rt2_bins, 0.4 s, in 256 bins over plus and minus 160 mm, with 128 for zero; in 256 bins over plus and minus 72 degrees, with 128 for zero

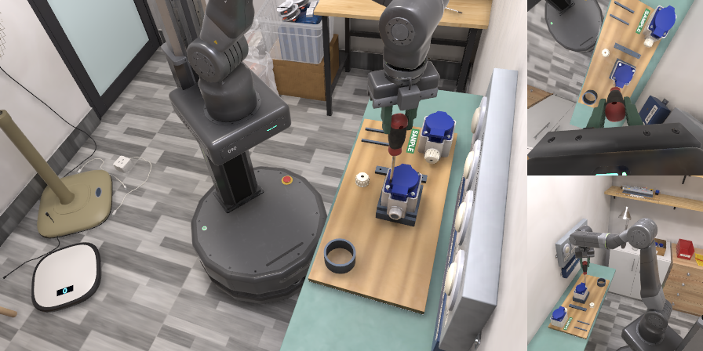R 557 141 1114, 0 -1 -100, 41 91 0, 31. Base. Camera 1000 -320 1750, -60 23 -77, 52 84 -15

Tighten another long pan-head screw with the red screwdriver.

0 125 125 120 128 128 152 255 128 128 128
